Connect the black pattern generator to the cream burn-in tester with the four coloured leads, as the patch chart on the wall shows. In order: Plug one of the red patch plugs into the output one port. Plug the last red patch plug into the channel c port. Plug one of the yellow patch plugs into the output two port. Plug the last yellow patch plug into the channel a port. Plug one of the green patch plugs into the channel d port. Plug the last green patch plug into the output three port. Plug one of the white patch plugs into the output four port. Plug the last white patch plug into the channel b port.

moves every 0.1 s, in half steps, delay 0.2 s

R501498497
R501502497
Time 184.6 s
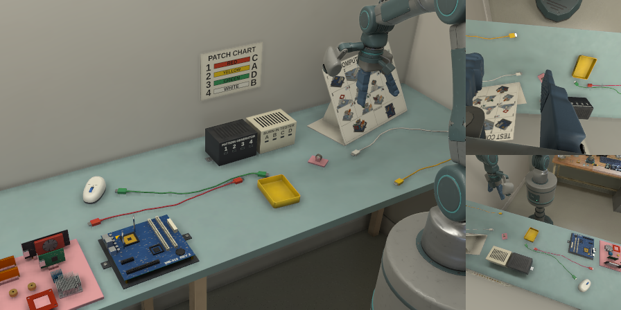C535 R602702611500600500404500472090e625596529

R501512497e500518504
R501528497e499534503
R501542497e500546504
R501550497e497548508
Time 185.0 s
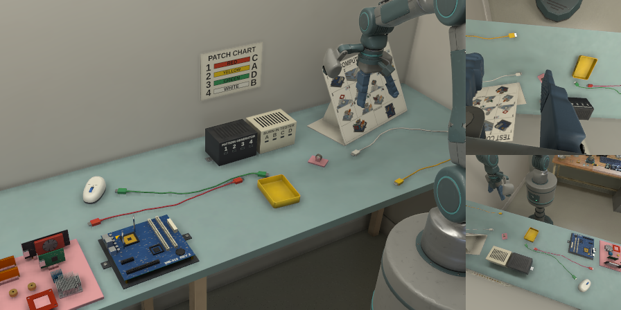C535 R602706611500600500404500472090e625599529

R501552497e497548508
R499546498e498546505
R499538498e499544503
R501538497e499544503
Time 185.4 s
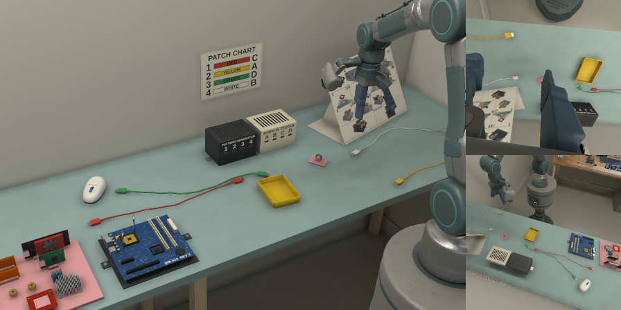C535 R602716611500600500404500472090e625609529

R502538499e499544503
R502540499e500544504
R499538498e499544503
R501540497e499544503
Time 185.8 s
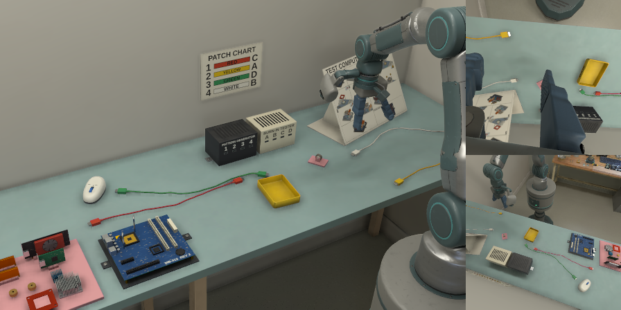C535 R602724611500600500404500472090e625615529

R501532497e500544500
R501518497e500534500
R499504498
hold
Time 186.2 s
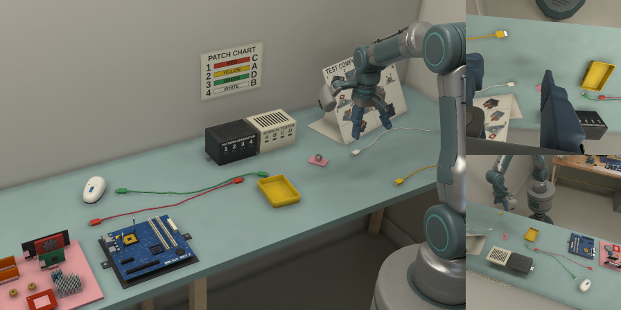C535 R602732611500600500404500472090e625624529

hold
hold
hold
B501502500
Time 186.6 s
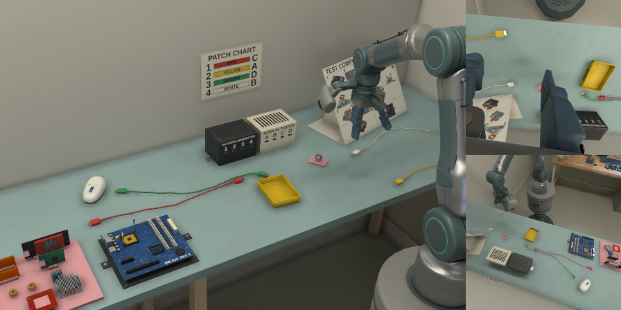C535 R602732611500600500404500472090e625626529

B503509500
B507520500
B512532500
B516543500
B519551500
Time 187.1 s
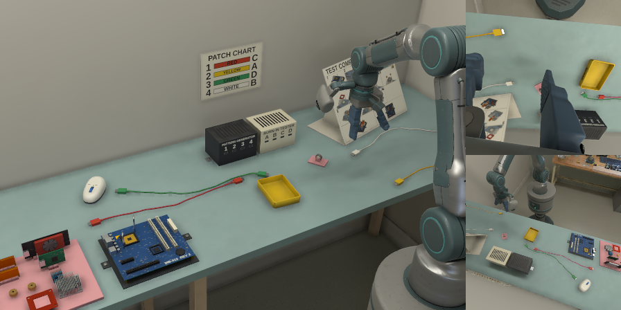C535 R597732611500600500404500472090e617626529

B521558501
B523562501
B524565500
R501498497 B524564500
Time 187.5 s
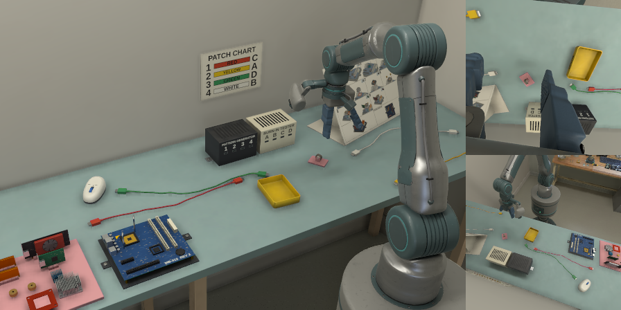C535 R573732613500600500404500471090e592626531

B523562501
B521558501
B519551500
B515543500
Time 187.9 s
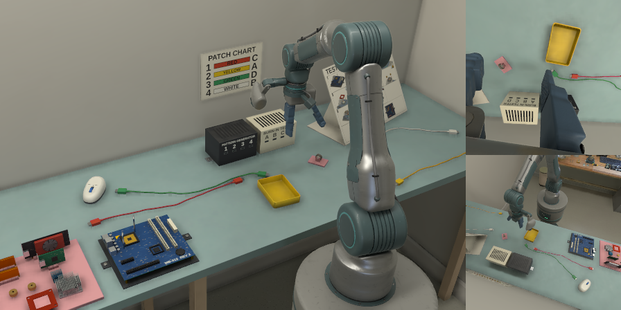C535 R545732614500600500404500471090e565626532

B512532500
B508521500
B504510500
hold
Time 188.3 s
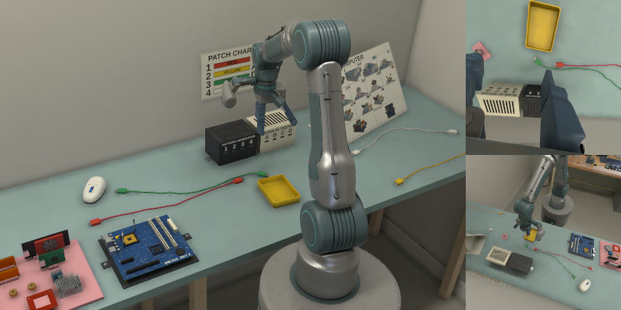C535 R527732615501600500404501471090e550626533

hold
hold
hold
R486498491504494503497
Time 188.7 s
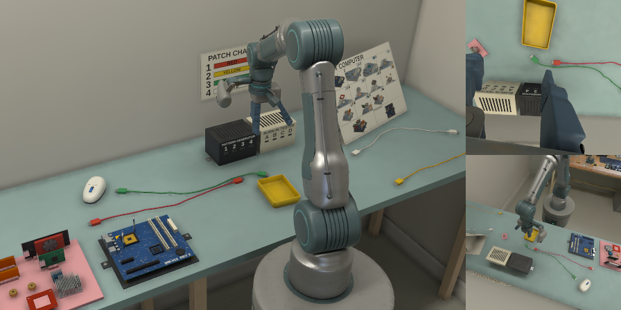C535 R527732615500600500404500471090e549626533

R469500484507486505488
R440502471512474510500
R412504460516464514485
R391506451519456515500
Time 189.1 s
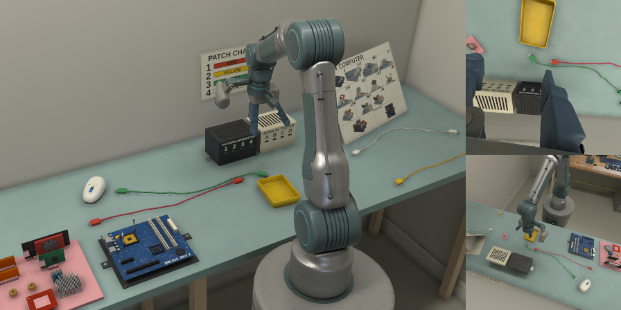C535 R522732614498600503406499465078e548624530

R384506446522452516491
R380508443521450514500
R380508443520450512493
R380510443518450509500
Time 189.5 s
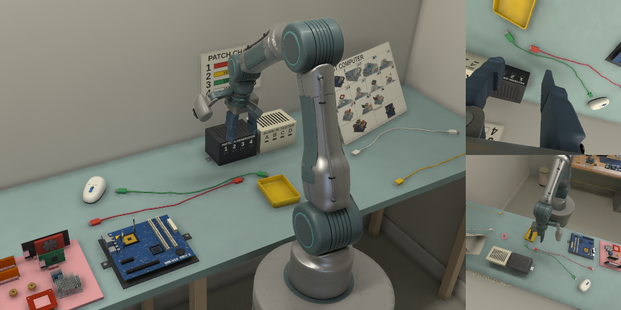C535 R500734603485598514422497437060e545622521

R380512443515450508494
R380512443513450504500
R382514442511450503497
R381516440506450499500
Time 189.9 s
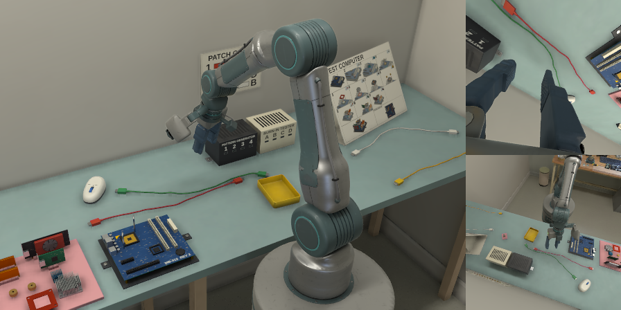C535 R475737592474595519449503414047e539622518

R383518439500450496500
R385522440495448491500
R387528439490448485500
R393536441485448481500
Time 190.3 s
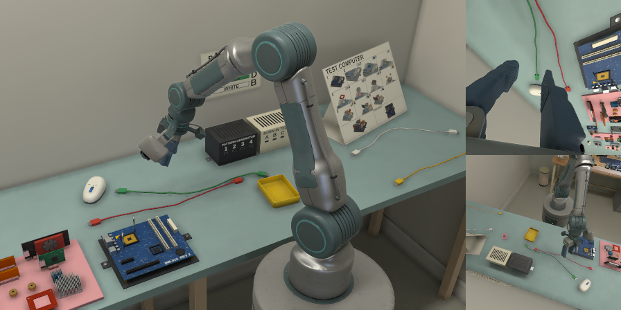C535 R453740581471595514478508403044e530625520

R398544443484448477500
R410554448482448473500
R420562451481450472500
R439566460482456473500
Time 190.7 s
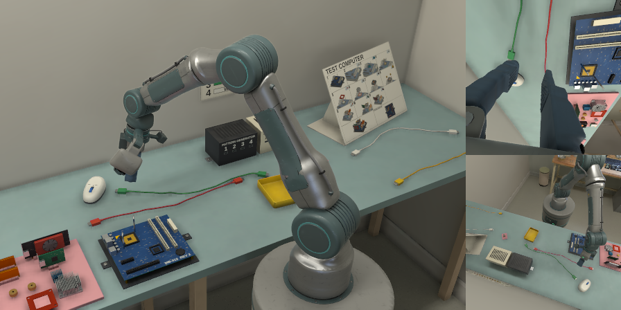C535 R428749568485599495520498402044e504641527

R457562468484464477500
R475546482487474484500
R487528489491484491500
R497510495495494496500
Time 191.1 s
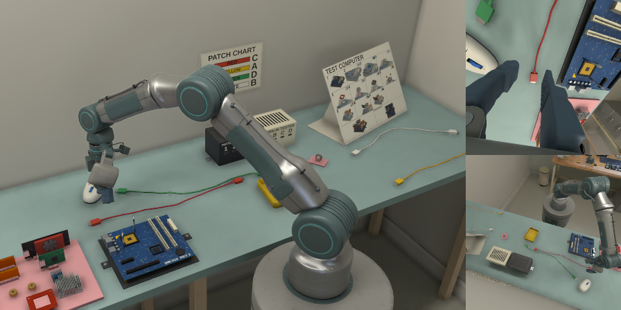C535 R416762560508598481546480414044e486662532

hold
R502498499
hold
hold
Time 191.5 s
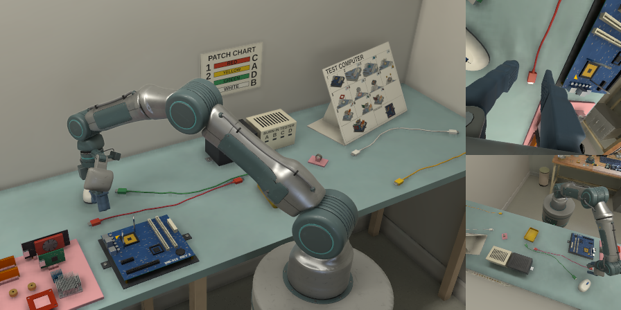C535 R415765559513597479549475417044e484665532

hold
R504496498
R504494498
R504494498
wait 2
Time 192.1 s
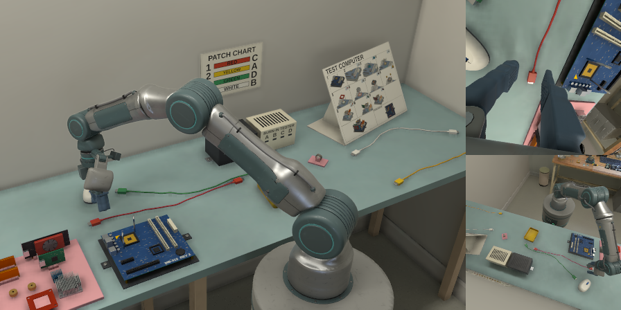C535 R415765559512597479549476416044e484665532

R501508497500498500494
R497522495500498500484
R493536490
R490540489501498502489
R496536493
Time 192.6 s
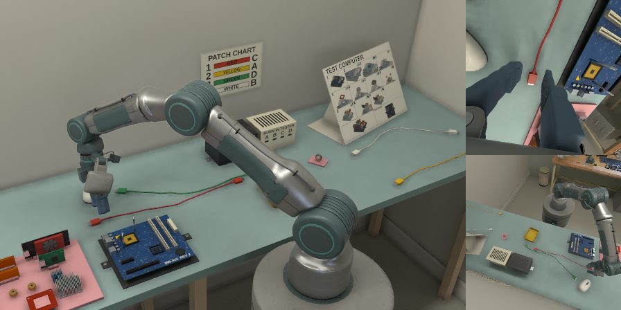C535 R414768559513597479550475417029e483666532

R500526496
R502516499
R502512499
R502506499
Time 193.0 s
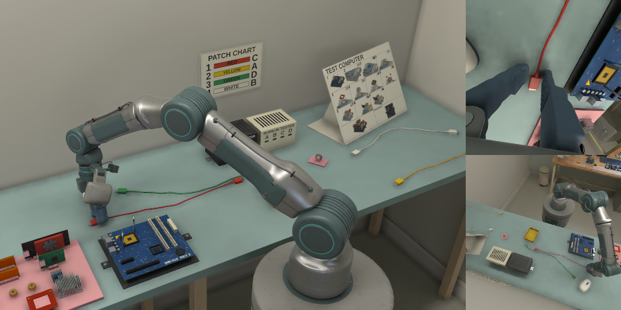C535 R413776558512597479551476417027e481670532

hold
hold
R504500498500500500473
hold
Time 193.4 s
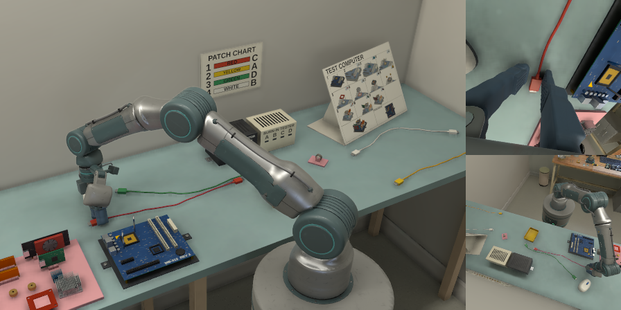C535 R413776558512597480551476417027e480671533

hold
hold
hold
R504488498
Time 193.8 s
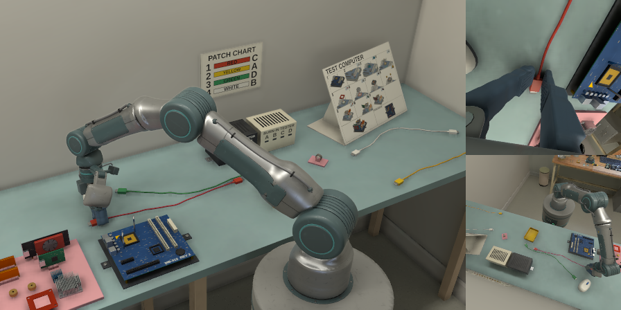C535 R413777558512597480551476417017e480671533

R504476498
R502462499
R502458499
R502468499
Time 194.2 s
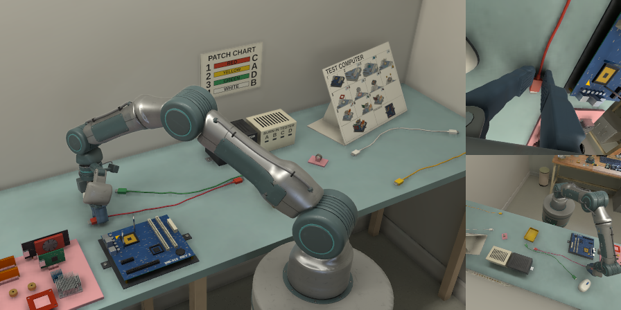C535 R413773558512597480551476417017e481669532

hold
hold
hold
R502482499502500504500
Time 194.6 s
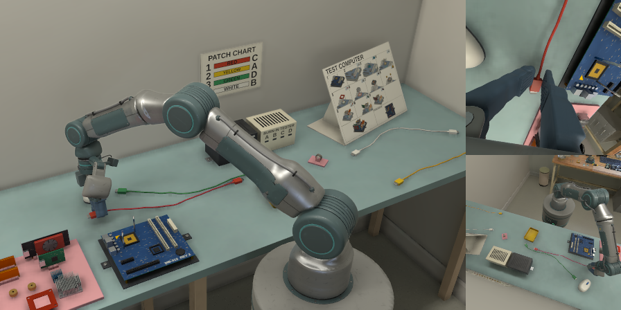C535 R413769558512597480551476417017e482667532

R503462501504500507500
R509428509508500511500
R520404517513500516500
R535388529515498519500
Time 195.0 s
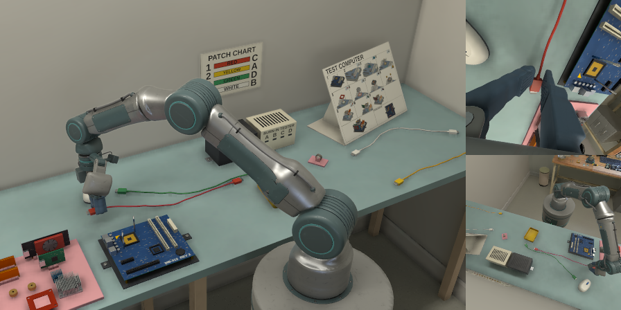C535 R413765558509598481551479417017e484664531

R549386538515498519500
R555388546515500517500
R558388546515500517500
R558388546517500516500
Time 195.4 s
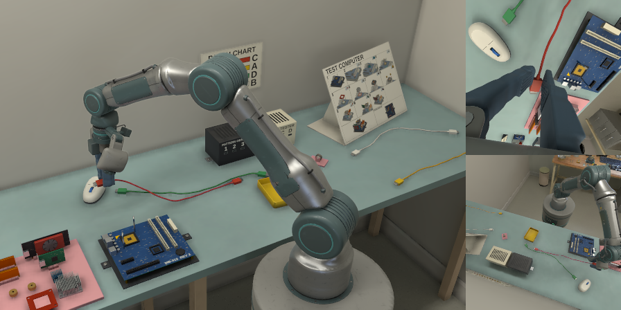C535 R422740566494600493554497416017e502642526

R561388547517500516500
R559388548518500513500
R559388548518500513500
R559388548520500512500
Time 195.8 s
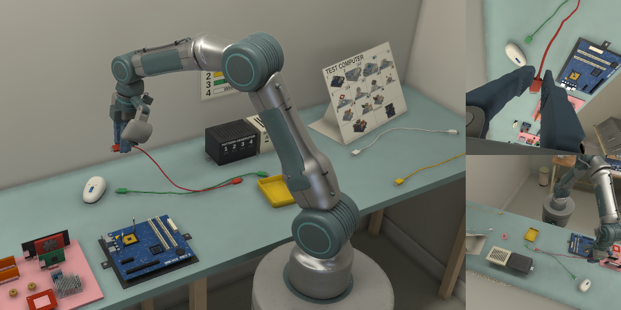C535 R433720575484599503553512416017e516632522

R560388546520502512500
R560388546520502512500
R561388547522500511500
R562388549523502510500
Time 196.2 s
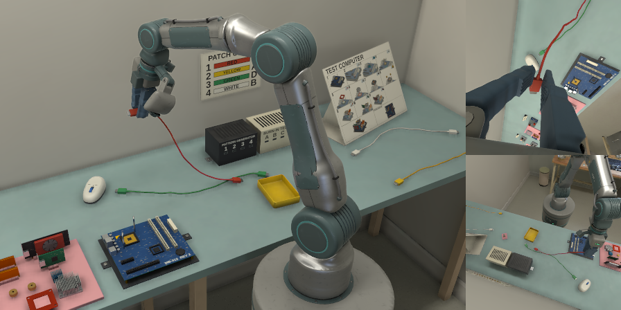C535 R444697585474595516551528418017e531623515

R565390547523502510500
R573396545523502509500
R581400543523502506500
R593408540522502502500
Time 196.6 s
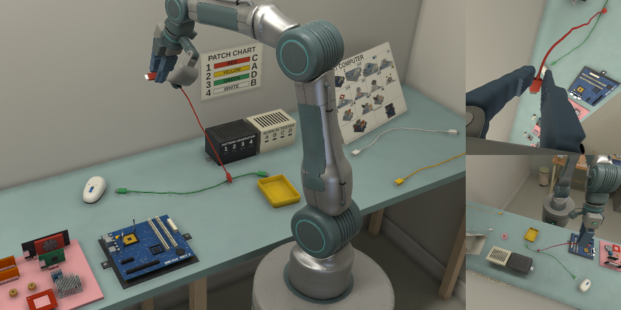C535 R459673596467588533547546425017e546618507

R603418534521504501500
R615434530519504497500
R623446524519504493500
R629460519515504490500
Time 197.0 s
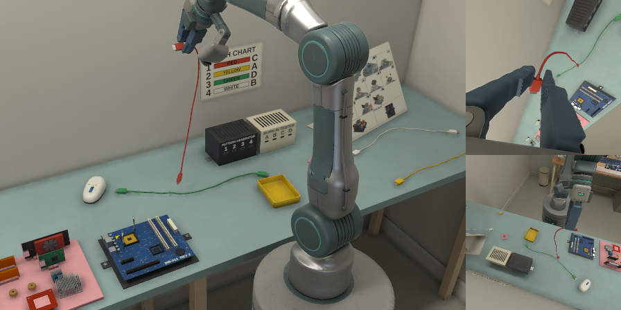C535 R480656604466582546546557431017e556616498

R633472512513506486500
R634488507510506484500
R637498503509506482500
R638504500506506481500
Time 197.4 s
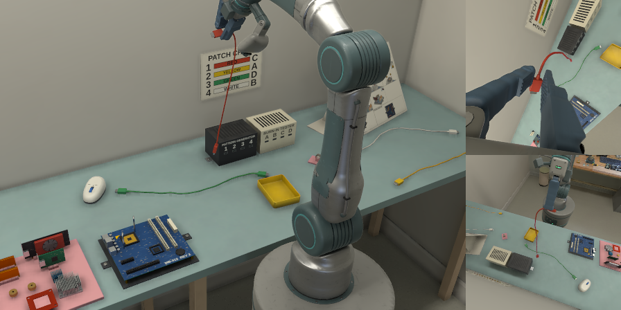C535 R503650607472580554548560436017e561616491

R636508497503508480500
R624508496501506481500
R606508497502506483500
R576506499502504486500
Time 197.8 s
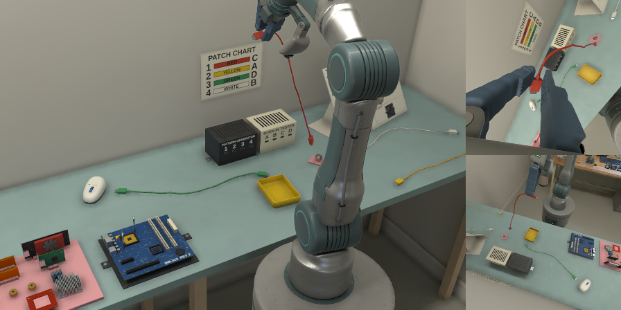C535 R534651607485580558553556436017e563617480

R546504498500504491500
R521502498
hold
hold
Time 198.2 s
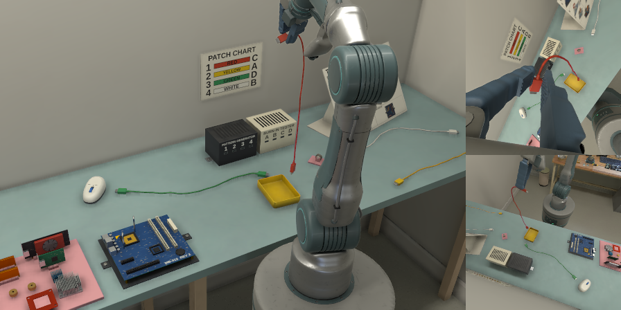C535 R545652607492581558555552435017e563617478

hold
hold
hold
R498498496
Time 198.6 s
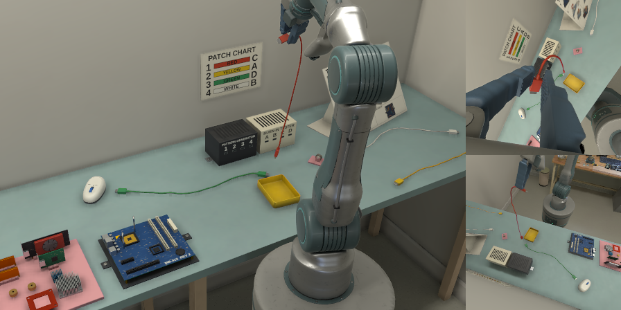C535 R545652607492581558555552435017e563617478

hold
hold
hold
hold
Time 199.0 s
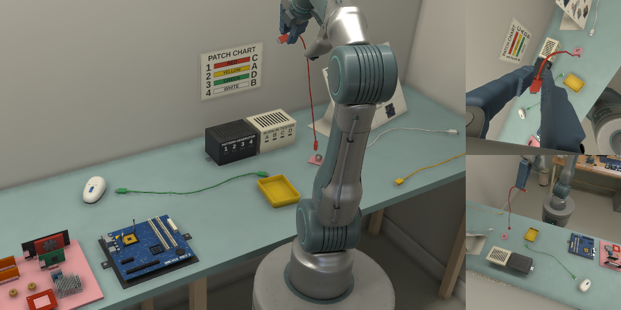C535 R545652607492581558555552435017e563617478

hold
hold
R516500496501500497500
R537502497502502495500
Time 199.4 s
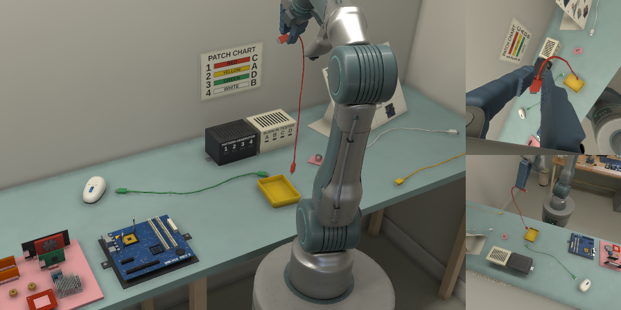C535 R545652607492581558555552435017e563617478

R571502497502502490500
R600504497501504484500
R623506494499506480500
R632508494499508480500
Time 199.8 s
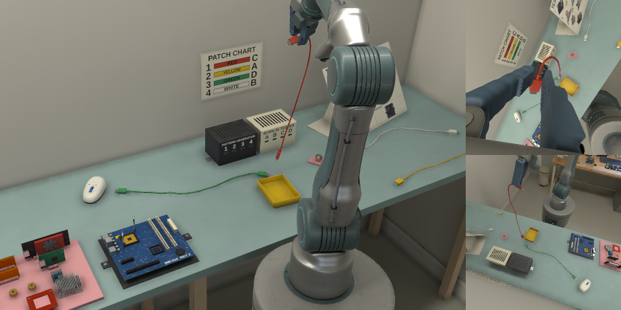C535 R555653607496581559557550435017e562617477

R636514497499510480500
R633526501496514484500
R616550510494522492500
R586574518491532505500
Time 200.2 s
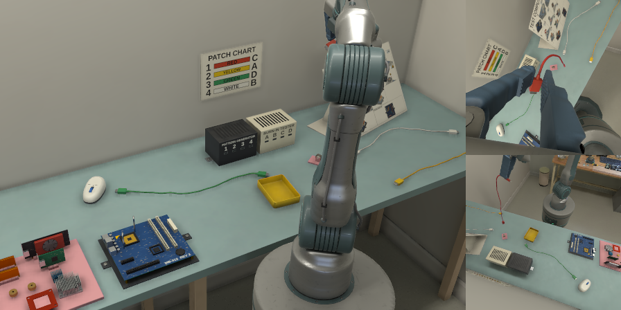C535 R581656607509581558560542432017e559617477

R525594527492540520500
R467602531492544531500
R424598531492542536500
R405588529492538536500
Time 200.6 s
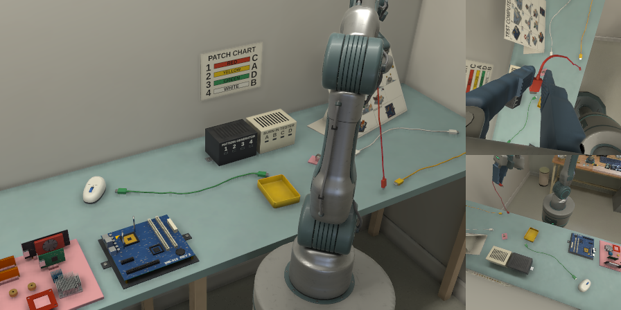C535 R592675613514586549534542416017e561616490

R398582524491536534500
R397582522489536535500
R397584520486536534500
R397586518483538532500
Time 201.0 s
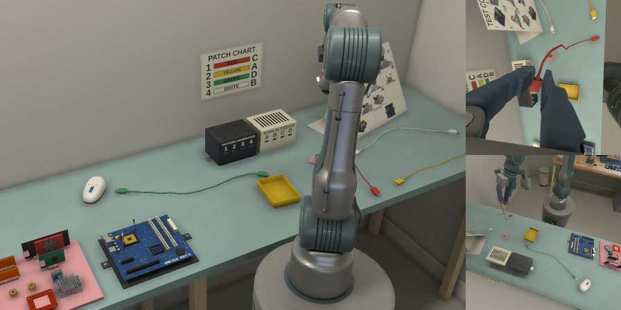C535 R572693619505592540499540408017e562616501

R396586512480538531500
R397586506477538530500
R402588502475538526500
R402590497472540524500
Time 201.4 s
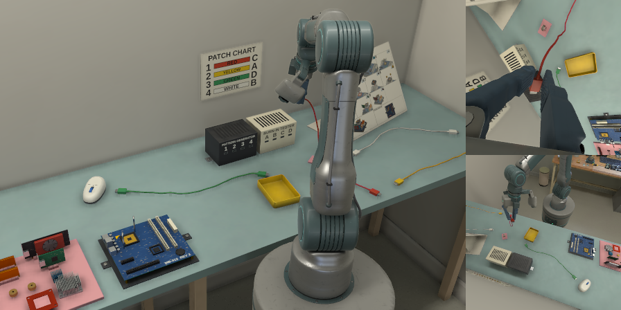C535 R554710622496596528470526408017e560618512

R402592490469540523500
R403592483468540521500
R407594476468540517500
R408594476467542515500
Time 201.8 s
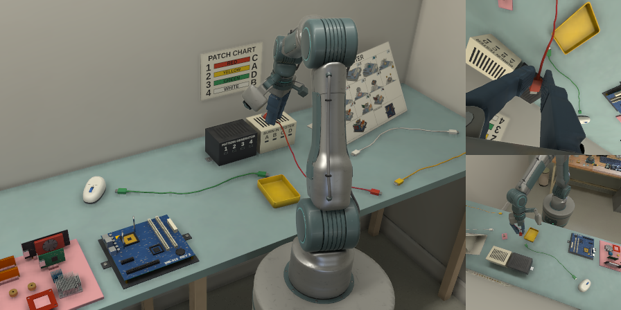C535 R532731621485599508440498420017e554625532

R412592478468540512500
R419588483472538510500
R433582497480528506500
R449572511488518504500
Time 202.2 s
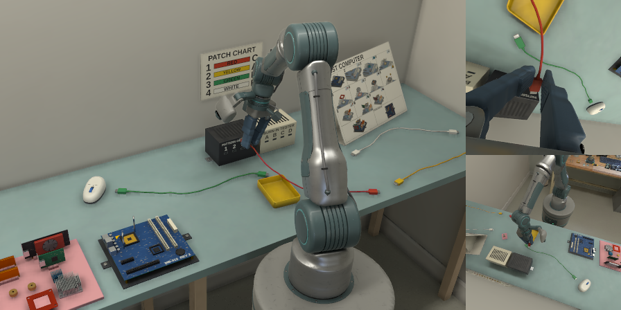C535 R514751617478597491421477444017e547634548

R465556520495510503500
R480542522
R490526516
R494514510
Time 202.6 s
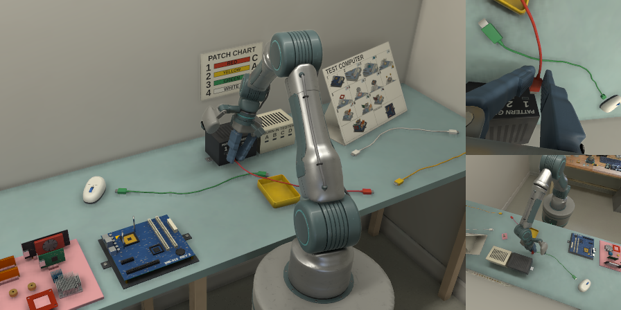C535 R505764621476596487416472453017e542643558

R497504504
hold
hold
hold
